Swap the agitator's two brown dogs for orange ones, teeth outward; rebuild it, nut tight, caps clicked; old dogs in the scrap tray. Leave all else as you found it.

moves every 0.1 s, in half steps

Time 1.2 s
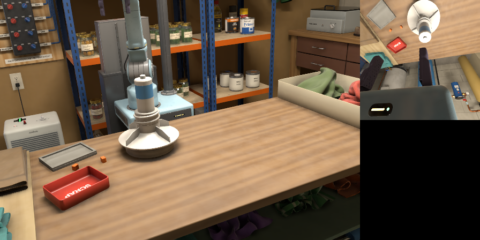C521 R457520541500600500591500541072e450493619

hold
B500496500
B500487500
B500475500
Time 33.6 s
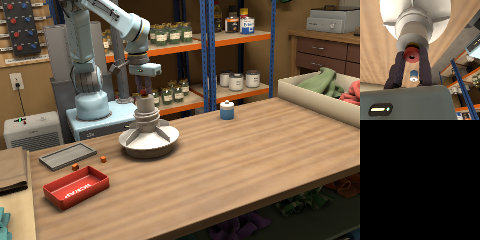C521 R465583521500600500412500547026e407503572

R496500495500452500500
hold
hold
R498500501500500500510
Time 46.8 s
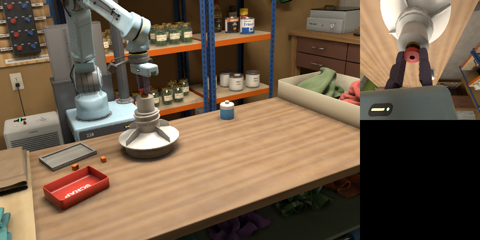C521 R466582522500600500430500572025e408502574

R492498491501402502500
R494498492500414500500
R496498495500450500500
hold
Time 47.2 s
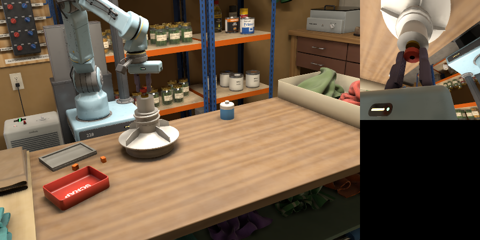C521 R465581520500600500402500520025e405503571

hold
R498486501
R501472502
R517470508500504500500
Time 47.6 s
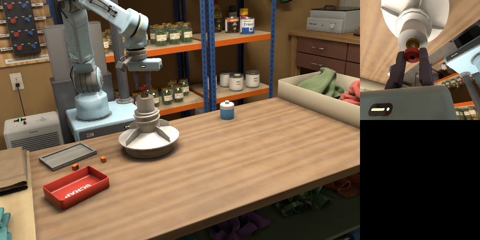C521 R465578520500600500402500520025e405503572

R538480516500508500500
R562506527500520500500
R582528538500534500500
R593550542500544500500
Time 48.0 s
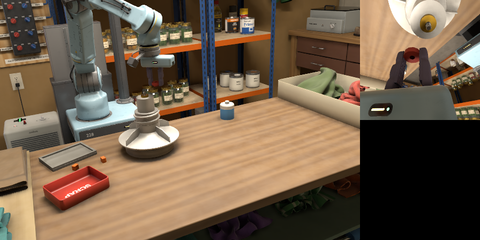C521 R478579526500600500406500535025e413505571

R595560543500552500500
R595566543500554500500
R595570543499556498500
R592572541499556498500
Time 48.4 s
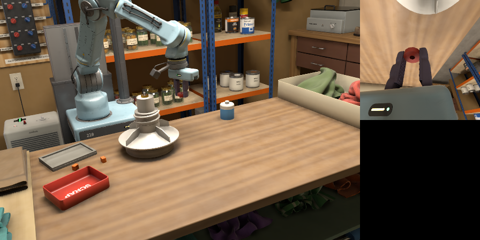C521 R499593536500600500428499569025e429512568

R595576542499556498500
R593578542500556500500
R591576543500556500500
R588576540499554498500
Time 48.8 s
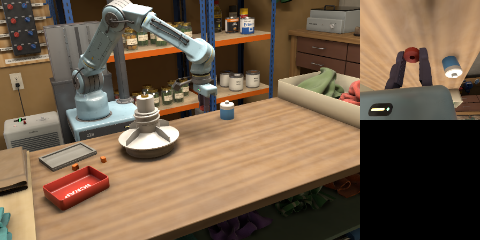C521 R519610545499600500463499593025e449523569

R587580538499552498500
R570572530500536500500
R552564523500522500500
R527548512499510498500
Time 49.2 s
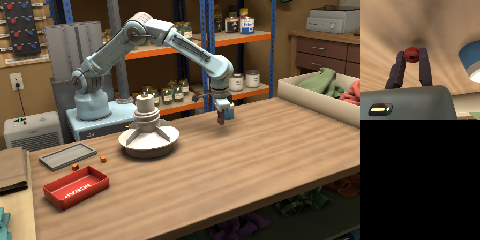C521 R534627552499600500491500600025e464537572

R508536503
R499522498
R499514498
hold
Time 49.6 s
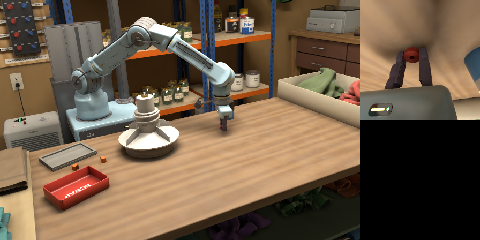C521 R536632553500600500492500600025e466540571

hold
R500502500500500500540
R500502500500500500540
R500502500500500500540
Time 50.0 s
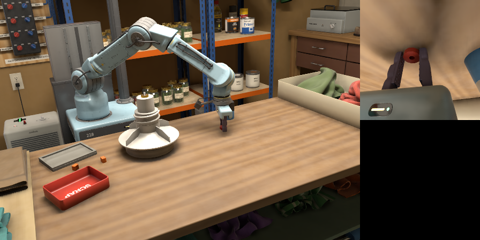C521 R536633553500600500492500600034e467540571

R500500500500500500539
hold
hold
R498498501
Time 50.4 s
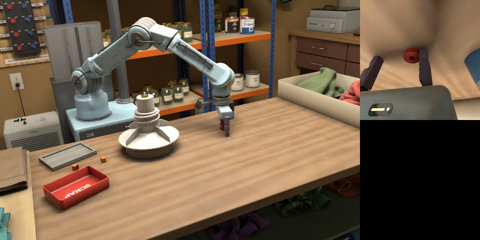C521 R536633553500600500492500600072e467540571

R498490505
R500478509
R498456505500502500500
R490434498500506500500
